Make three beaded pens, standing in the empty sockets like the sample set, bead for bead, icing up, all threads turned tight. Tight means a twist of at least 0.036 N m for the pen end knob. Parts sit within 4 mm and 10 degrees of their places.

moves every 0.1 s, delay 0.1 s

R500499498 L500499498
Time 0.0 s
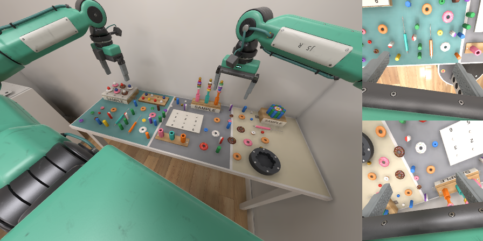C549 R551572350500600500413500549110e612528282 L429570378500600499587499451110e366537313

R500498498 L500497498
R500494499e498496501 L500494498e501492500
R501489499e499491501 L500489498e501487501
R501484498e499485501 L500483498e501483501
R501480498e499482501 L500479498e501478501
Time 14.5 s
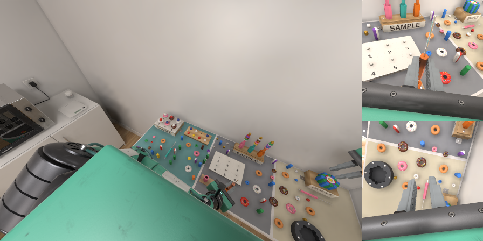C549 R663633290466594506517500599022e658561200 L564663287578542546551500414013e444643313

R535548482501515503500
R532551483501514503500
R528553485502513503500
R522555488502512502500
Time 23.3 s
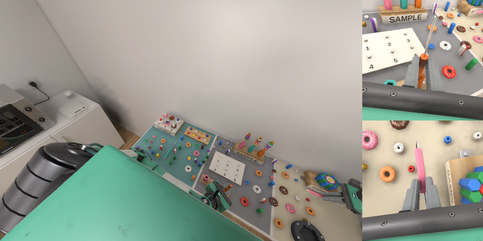C549 R685683279463591521548500588012e654584207 L564671288577543546551500414013e442643312

hold
L499505500
L499510499
L499513499
L498511499
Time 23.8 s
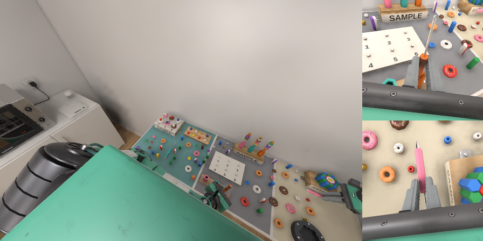C549 R685683279463591521548500588012e654584207 L564673288577543546551500414013e442644311

L498508499
L499505499500500500512
L499503499
hold
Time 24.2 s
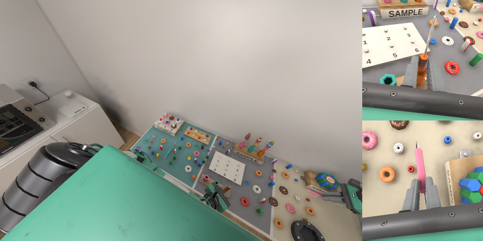C549 R685683279463591521548500588012e654584207 L564677287578543546551500414024e441644310

hold
R498497500 L499497500
R496489500 L499489500e503497505
R491480501499501499500 L496480499e502496507
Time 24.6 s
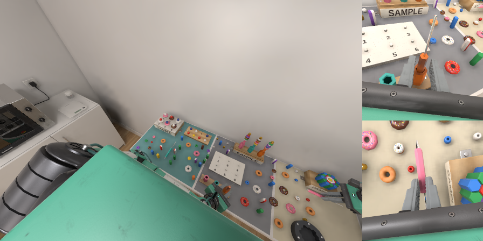C549 R685682279463591521548500588012e654584207 L564677287577543546551500414025e441644310

R476475505498505496500 L486473496499499502500e495496507
R459476509496509493500 L473470494498499504500e486496505
R446478510493513489500 L456476501495497508500e474492508
R440481512490516487500 L442486511492494513500e464487512
